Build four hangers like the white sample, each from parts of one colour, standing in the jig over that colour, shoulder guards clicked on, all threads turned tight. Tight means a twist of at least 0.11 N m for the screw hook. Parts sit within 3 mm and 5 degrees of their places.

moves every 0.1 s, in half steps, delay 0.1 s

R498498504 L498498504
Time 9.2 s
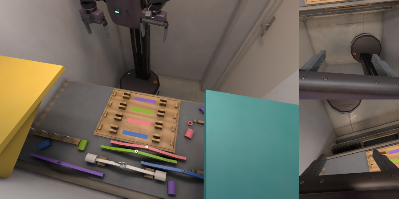C557 R432609429500600500592500462110e406524509 L507607420500600500408500539110e558535478

L498500502
L500502498498504502500
R500500502 L500508492496510504500
L498516486494516506500
L496522478492520508500
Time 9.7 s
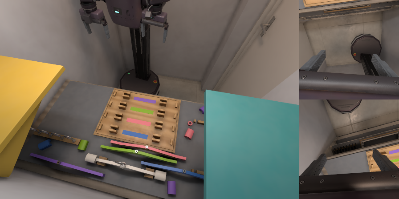C557 R432609429500600500592500462110e406524509 L507609418498600498410499544110e560537477

L492528470488526510500
L488534466486532512500
L483540462482536514500
R498498504 L475544458478538516500
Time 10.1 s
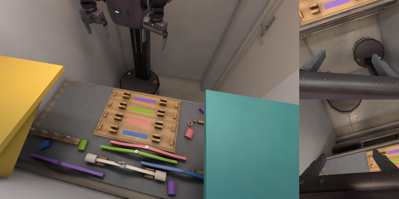C557 R432609429500600500592500462110e406524509 L505616411488599491422496562110e566544474

L467546454474540520500e532546484
L457546455468542522500
L447544455462540525500
L437540457458538527500
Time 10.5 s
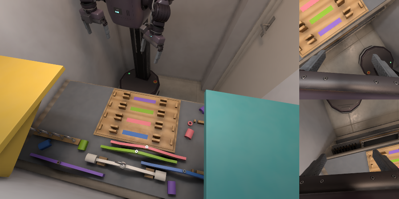C557 R432609429500600500592500462110e406524509 L499626401471593480442500582110e571552471

L429534459454534527500
L423526461450528527500
L421518465448522527500
L424510473448514527500
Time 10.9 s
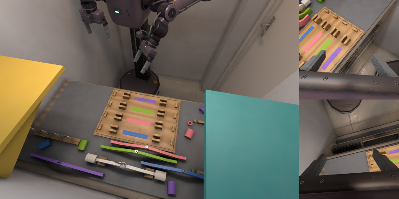C557 R432609429500600500592500462110e406524510 L484634391446575462464520591110e578570466

L430500477450502525500e512604486
Re502502496 L438494481452492523500e504614488
L450494489456484521500e496612492
L458492497464478517500e484612492
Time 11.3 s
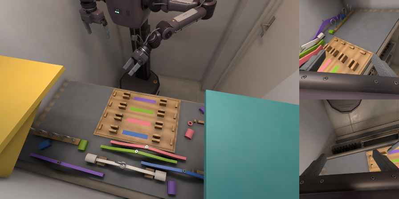C557 R432609429500600500592500462110e406524510 L467635385433541438459549577110e580598462

L474506502476470510500e476614496
L482506508486466506500e468610496
L496504502498460510500e458604497
L512496490510452522500
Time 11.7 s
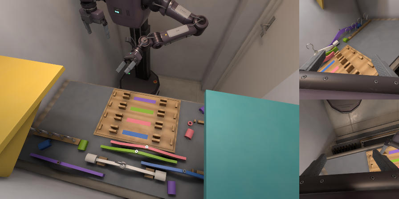C557 R432609429500600500592500462110e406524510 L462635385445526421441556559110e576616462

L520498488520450528500
L520512496528452532500
L512522504533456538500
L504528508537458547500
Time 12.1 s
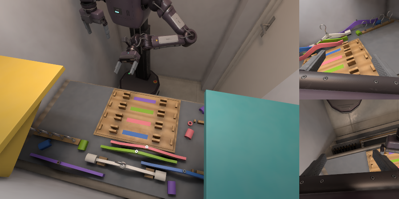C557 R432609429500600500592500462110e406524509 L466637383473533409412529537110e561638459

L498528508537458555500e436542481
L490526514535460556500e436532477
L480526520535464554500e440526477
L472528524533468550500e444522479
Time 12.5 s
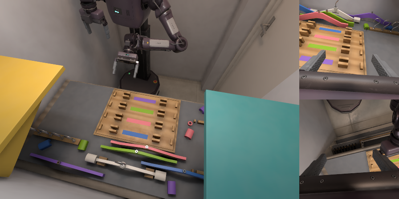C557 R432609429500600500592500462110e406524509 L465643384483548414402488513110e550644456

L468526528531472546500e446518481
L464520533531476542500e448514485
L460518535529480536500e452510487
L462514533524484530500e458508489
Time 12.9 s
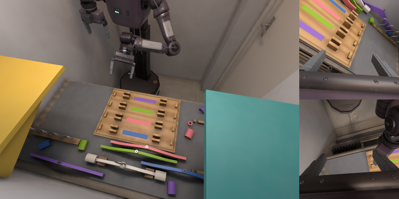C557 R432609429500600500592500462110e406524510 L457650391480563425415451482110e537648451

L466510528520488526500e462508493
L470508526516490522500e468508494
L476504522512492516500e476504496
L484502516508496510500e482502498
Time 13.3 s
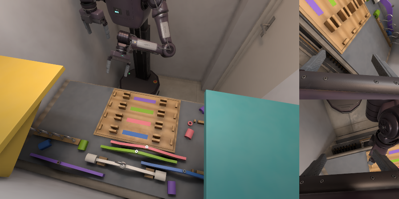C557 R432609429500600500592500462110e406524510 L450653396474569432426441467110e532648449

L490500510504498506500e486504500
Le492504502
hold
hold
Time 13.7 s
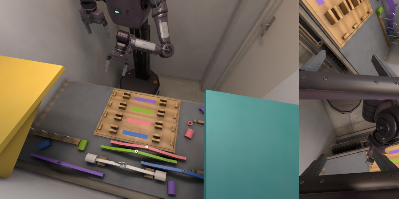C557 R432609429500600500592500462110e406524510 L448653398472571435430438463110e530648449

hold
hold
L498494506
hold
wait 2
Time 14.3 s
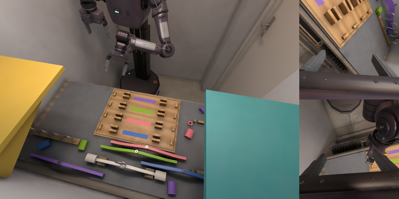C557 R432609429500600500592500462110e406524509 L448653398472570435430439463110e530648448

R498496504 L498496504
R498488504e500490496 L498486504e496492502
R500474502e500476494 L500474504e496478502
R500462502e500466494 L500462506e496466502
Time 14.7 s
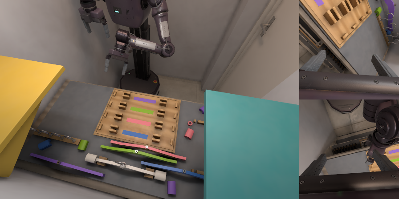C557 R431607429500600500592500462110e406523510 L448651398472571435430439463110e530647448

R500454504e502462496 L498452506e498458498
R498448504e502460500 L498444504e498454492
R498452504e502462498 L500450502e496458496
R498460504e500462496 L500458502e494464502
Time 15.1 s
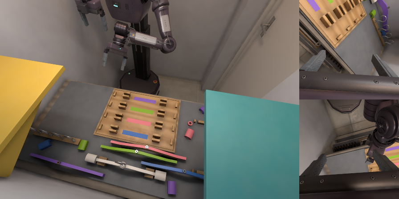C557 R432597429500600500592500462110e406514510 L448640398472570435430438463110e531637446

R500462502e500462494 L498460504e494466504
R500460502e500462494 L498460504e494464504
R498460504e500462494 L498460504e494464504
R498458504e500462496 L498458504e496464502
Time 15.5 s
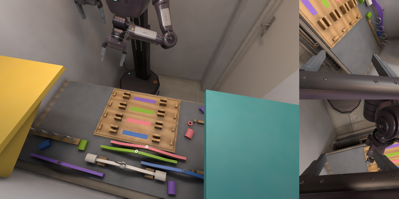C557 R432588429500600500592500462110e406505510 L448631398472571435430439463110e531628446

R498460504e502462496 L498458504e496464502
R500460504e502462496 L500456504e496464502
R500460504e500462494 L500458504e494464502
R498460502e500462494 L498460504e494466504
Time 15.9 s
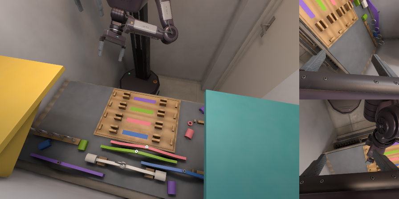C557 R432579429500600500592500462110e406496510 L448622398472571435430439463110e531619446

R498468502e498464492 L498468504e490472510
R498480504e498472490 L498478504e490484514
L498490504
hold
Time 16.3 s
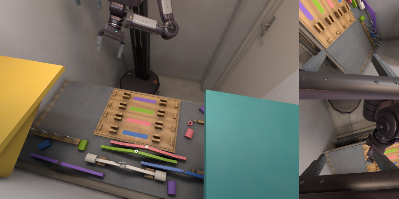C557 R432573429500600500592500462110e406488509 L448617398472571435430439463110e531612448

hold
hold
hold
B500501501
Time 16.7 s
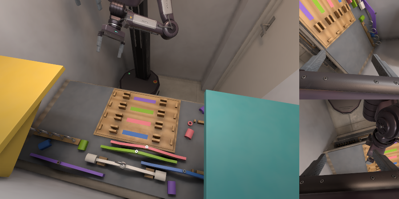C557 R432574429500600500592500462110e406488509 L448617398472571435430439463110e530612448

B502506503
B504513507
B506522511
B508530516
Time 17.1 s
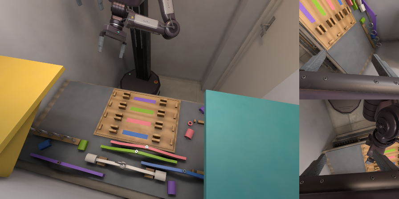C557 R436573426500600500593500463110e411488505 L454617395474570434431439462110e536612446

B511537520
B513543523
B513548525
B514552527
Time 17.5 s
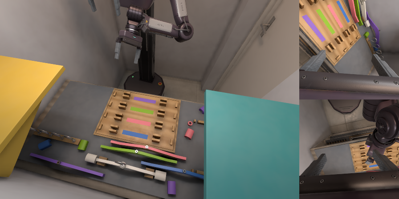C557 R461574411500600500595500470110e428488489 L480617382478571433434439457110e558612439

B515555529
B515556530
B515557531
B515556530
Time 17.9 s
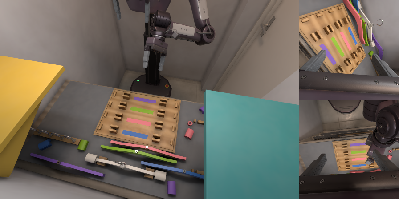C557 R489573397500600500597500478110e447488475 L511617370484571431437439452110e580612434

B515554529
B514551527
B513546525
R495498505 B511541522
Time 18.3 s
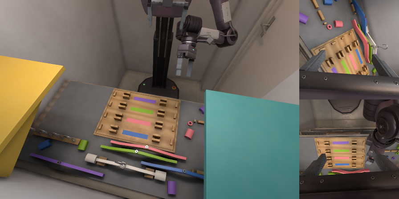C557 R521574385500600500599500487110e473488458 L545617359490571430442438447110e609612429

B509534518
B508527514
B506519511
B503511506
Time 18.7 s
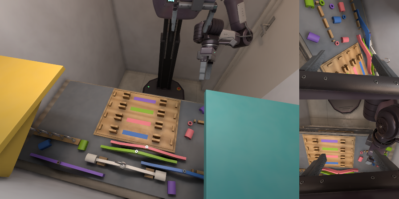C557 R541573379500600500600500492110e490488449 L567617355493571429445438444110e628612427

hold
hold
hold
hold
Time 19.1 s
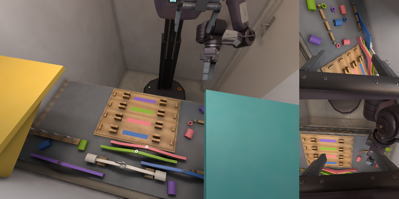C557 R542573379500600500600500492110e493488447 L568617354494570429445439443110e631611427

hold
hold
hold
hold
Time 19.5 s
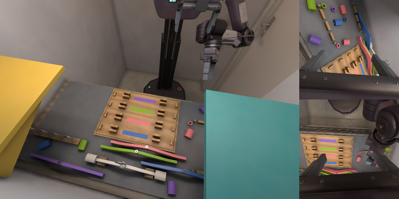C557 R543574378500600500600500492110e493488447 L569617354494571429445439443110e631612428

hold
hold
L500508515499502496500e503508511
L500518525501506490500e514506521
